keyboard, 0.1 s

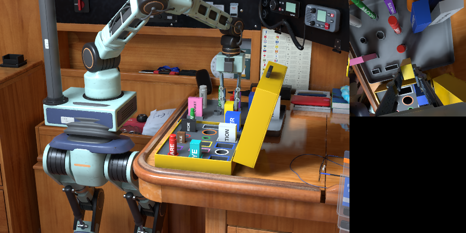R 193 619 1864, 0 100 0, 97 0 -26, 31. Base. Camera 720, 0 34 94, 100 1 0

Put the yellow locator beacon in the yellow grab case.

> r17 e2 x6
